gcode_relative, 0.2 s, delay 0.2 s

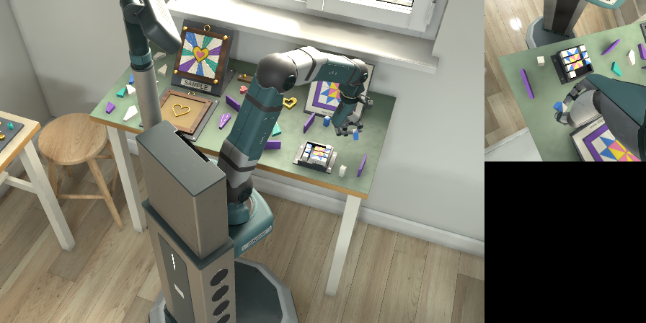R 543 -33 863, 50 -35 -80, -65 46 -61, 1, tips 15 34 124, 18 60 109, 5 40 64. Base. Camera -520 -737 2108, 42 51 -75, 76 -64 0

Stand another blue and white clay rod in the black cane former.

G91 G1 X-35.0 Y27.4 Z-1.0 A0.1 B0.1 C-8.3 S0.0
